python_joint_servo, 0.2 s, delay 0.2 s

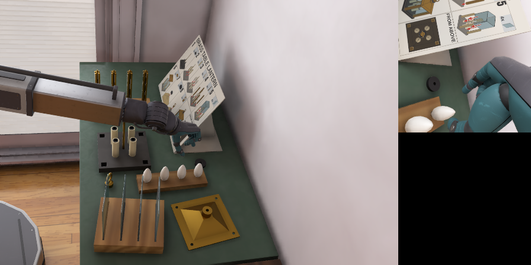R joints 22 83 223 27 -46 -70, 832 -245 929, 22 -28 -94, 87 50 5, 25, tips 15 17 122, 15 77 123, 6 37 87, -9 31 78, -18 32 70. Torso joints 697. Base. Camera 348 -1104 1906, 38 63 -67, 91 -39 15
arm.servo_j([0.378, 1.455, 0.223, 0.476, -0.802, -1.229])
arm.gripper.move(0.025)
arm.move_thumb(0.015, 0.017, 0.122)
arm.move_index(0.015, 0.077, 0.123)
arm.move_middle(0.006, 0.037, 0.087)
arm.move_ring(-0.009, 0.031, 0.078)
arm.move_little(-0.018, 0.032, 0.070)
torso.move(0.697)
base.move(0.000, 0.000, 0.000)

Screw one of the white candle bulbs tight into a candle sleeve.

arm.servo_j([0.393, 1.427, 0.278, 0.510, -0.813, -1.422])
arm.gripper.move(0.024)
arm.move_thumb(0.015, 0.018, 0.122)
